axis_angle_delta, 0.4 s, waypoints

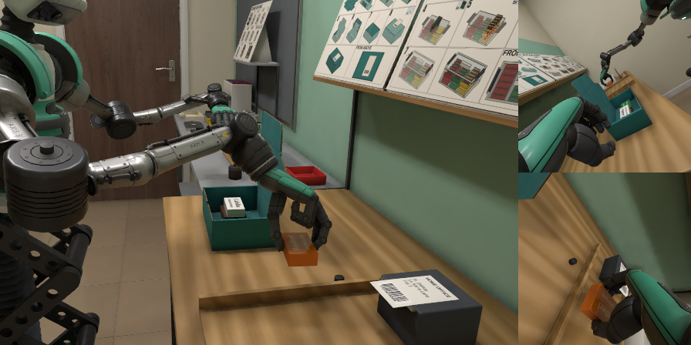R 560 -358 120, -4 -37 -93, 99 -13 1, 44, tips 15 19 124, 23 78 125, 6 79 125, -10 42 56, -22 42 51. L 526 277 171, -2 -50 -87, -7 87 -50, 21, tips 15 -29 124, 21 -65 125, 4 -65 125, -13 -66 122, -28 -67 109. Base. Camera 312 -1041 459, 24 93 -28, 97 -24 3

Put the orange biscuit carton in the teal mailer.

right position: -5.3 15.5 -0.2; rotation: 0.04 0.16 0.99 3.0; gripper: 3.0; thumb: 0.1 2.2 -0.5; index: -0.1 -1.2 -0.2; middle: 0.0 -1.0 -0.2; ring: 0.0 0.0 0.0; little: 0.0 0.0 0.0
left position: 0.0 0.0 0.0; thumb: 0.1 0.0 0.0; index: 0.0 0.0 0.0; middle: 0.0 0.0 0.0; little: 0.0 0.0 0.0
base: 0.0 0.0 0.0
